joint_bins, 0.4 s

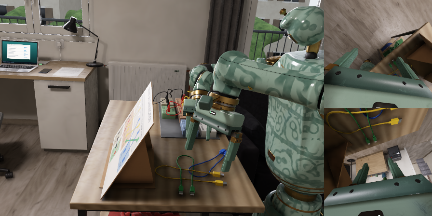R joints 90 19 -79 103 -117 66 -16, 476 104 168, 11 68 -73, -99 17 1, 56. L joints 138 59 -116 109 -120 108 -134, 503 344 237, 20 15 -97, 57 -82 -1, 110. Torso joints 268. Base. Camera 662 932 582, -7 -93 -36, -100 5 6

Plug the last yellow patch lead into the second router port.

127 76 104 65 125 135 115 129 128 128 128 128 128 128 128 255 128 128 128 128
